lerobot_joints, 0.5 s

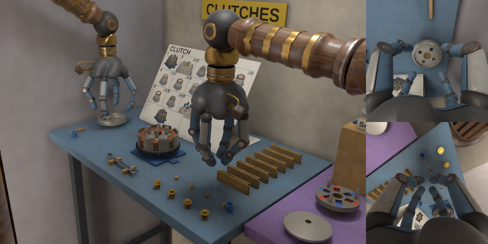R joints 38 51 -99 109 51 -95 -16, 534 -37 933, 0 0 -100, 2 100 0, 24, tips 0 -22 179, 22 0 179, 0 22 178, -22 0 179. L joints 47 80 -121 61 96 -58 -48, 761 488 892, 0 0 -100, -45 89 0, 100, tips 0 60 179, 60 0 179, 0 -60 179, -60 0 179. Torso joints 515. Base. Camera -146 -354 1307, 80 48 -36, 52 -86 1
{"right_j1.pos": 38.4, "right_j2.pos": 51.4, "right_j3.pos": -99.5, "right_j4.pos": 109.5, "right_j5.pos": 50.7, "right_j6.pos": -95.0, "right_j7.pos": -16.4, "right_grip.pos": 12, "right_thumb_x.pos": 0.0, "right_thumb_y.pos": -21.9, "right_thumb_z.pos": 178.9, "right_index_x.pos": 21.8, "right_index_y.pos": 0.3, "right_index_z.pos": 178.9, "right_middle_x.pos": -0.4, "right_middle_y.pos": 21.6, "right_middle_z.pos": 178.4, "right_ring_x.pos": -21.7, "right_ring_y.pos": 0.2, "right_ring_z.pos": 178.8, "left_j1.pos": 47.1, "left_j2.pos": 80.0, "left_j3.pos": -121.3, "left_j4.pos": 61.0, "left_j5.pos": 96.3, "left_j6.pos": -57.5, "left_j7.pos": -48.5, "left_grip.pos": 51, "left_thumb_x.pos": 0.0, "left_thumb_y.pos": 60.0, "left_thumb_z.pos": 179.1, "left_index_x.pos": 60.1, "left_index_y.pos": 0.1, "left_index_z.pos": 178.7, "left_middle_x.pos": 0.1, "left_middle_y.pos": -60.1, "left_middle_z.pos": 178.6, "left_ring_x.pos": -60.3, "left_ring_y.pos": 0.1, "left_ring_z.pos": 179.0, "t1.pos": 515.0, "forward.pos": 0.0, "left.pos": 0.0, "turn_left.pos": 0.0}

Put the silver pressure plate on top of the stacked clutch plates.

{"right_j1.pos": 38.4, "right_j2.pos": 51.4, "right_j3.pos": -99.5, "right_j4.pos": 109.5, "right_j5.pos": 50.7, "right_j6.pos": -95.0, "right_j7.pos": -16.4, "right_grip.pos": 12, "right_thumb_x.pos": 0.0, "right_thumb_y.pos": -21.9, "right_thumb_z.pos": 178.9, "right_index_x.pos": 22.3, "right_index_y.pos": 0.2, "right_index_z.pos": 179.4, "right_middle_x.pos": -0.3, "right_middle_y.pos": 20.8, "right_middle_z.pos": 178.3, "right_ring_x.pos": -21.1, "right_ring_y.pos": 0.9, "right_ring_z.pos": 178.5, "left_j1.pos": 45.6, "left_j2.pos": 77.0, "left_j3.pos": -120.8, "left_j4.pos": 56.6, "left_j5.pos": 95.7, "left_j6.pos": -57.2, "left_j7.pos": -50.1, "left_grip.pos": 51, "left_thumb_x.pos": 0.0, "left_thumb_y.pos": 60.1, "left_thumb_z.pos": 179.1, "left_index_x.pos": 60.2, "left_index_y.pos": 0.1, "left_index_z.pos": 178.7, "left_middle_x.pos": 0.1, "left_middle_y.pos": -60.2, "left_middle_z.pos": 178.5, "left_ring_x.pos": -60.4, "left_ring_y.pos": 0.2, "left_ring_z.pos": 178.9, "t1.pos": 515.0, "forward.pos": 0.0, "left.pos": 0.0, "turn_left.pos": 0.0}
